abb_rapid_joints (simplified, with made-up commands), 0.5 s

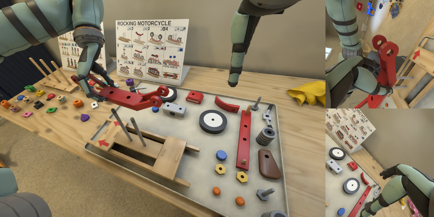R joints 164 45 -104 103 -97 86 -119, 472 27 322, 0 0 -100, 100 0 0, 81, tips 13 -10 103, 18 89 104, 3 90 105. L joints 128 93 -98 98 -94 150 -31, 420 317 236, 3 -37 -93, 100 0 3, 35, tips 14 -15 107, 22 -63 106, 3 -63 105. Torso joints 115. Base. Head 25 31. Camera 237 40 452, 58 36 -73, 40 -91 -13
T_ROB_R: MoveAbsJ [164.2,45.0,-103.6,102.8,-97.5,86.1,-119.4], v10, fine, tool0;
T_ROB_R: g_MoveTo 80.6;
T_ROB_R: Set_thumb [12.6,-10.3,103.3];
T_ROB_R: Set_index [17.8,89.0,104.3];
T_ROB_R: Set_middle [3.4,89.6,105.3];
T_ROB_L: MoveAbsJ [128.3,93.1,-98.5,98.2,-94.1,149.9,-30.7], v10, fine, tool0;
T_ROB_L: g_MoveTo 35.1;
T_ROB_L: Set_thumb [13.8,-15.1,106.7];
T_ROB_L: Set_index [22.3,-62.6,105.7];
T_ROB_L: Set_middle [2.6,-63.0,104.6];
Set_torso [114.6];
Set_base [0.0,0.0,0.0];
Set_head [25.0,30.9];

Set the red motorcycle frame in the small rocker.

T_ROB_R: MoveAbsJ [164.1,45.0,-103.6,102.8,-97.5,86.1,-119.3], v10, fine, tool0;
T_ROB_L: MoveAbsJ [126.6,97.4,-94.7,107.0,-87.0,143.6,-20.4], v80, fine, tool0;
T_ROB_L: g_MoveTo 20.2;
T_ROB_L: Set_thumb [15.5,-43.8,100.0];
T_ROB_L: Set_index [19.6,-49.2,102.8];
T_ROB_L: Set_middle [3.5,-49.8,100.2];
